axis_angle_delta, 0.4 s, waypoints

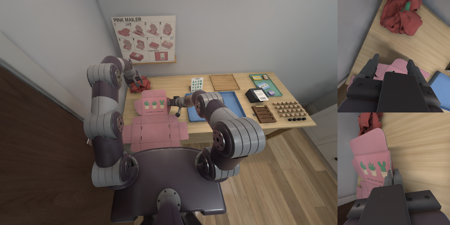R 532 -39 902, 49 50 -71, 24 -86 -44, 7. L 639 202 1011, 28 0 -96, 33 -94 9, 80. Base. Camera 12 -4 1619, 52 -3 -85, -6 -100 0

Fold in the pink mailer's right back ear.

right position: 2.8 0.0 0.0; rotation: -0.56 -0.81 -0.20 0.4; gripper: 0.0
left position: 0.0 0.0 0.0
base: -2.5 0.0 0.0
